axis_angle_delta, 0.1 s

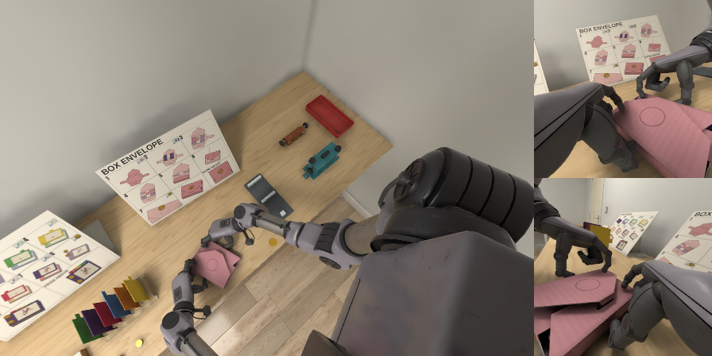R 409 -51 818, 4 51 -86, 87 40 28, 37, tips 15 11 115, 24 83 117, 5 43 74, -11 40 66, -27 38 59. L 411 54 825, 0 -50 -87, -88 42 -24, 36, tips 16 -12 114, 24 -82 116, 5 -44 74, -11 -40 66, -27 -38 59. Base. Camera 188 -50 1768, 18 -33 -93, -87 -49 0

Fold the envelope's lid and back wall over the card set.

right position: 0.0 0.0 -0.1; rotation: 0.12 0.33 -0.93 0.2; gripper: 3.6; thumb: 0.3 0.0 0.0; index: 0.0 -0.2 -0.1; middle: 0.0 0.0 -0.1; ring: 0.0 0.0 0.0; little: 0.0 0.0 0.0
left position: -0.1 0.0 0.0; rotation: -0.53 0.07 0.85 0.2; gripper: 3.6; thumb: 0.1 0.0 0.1; index: 0.0 0.0 0.0; middle: 0.0 0.0 0.0; ring: 0.0 0.0 0.0; little: 0.0 0.0 0.0
base: 0.0 0.0 0.0
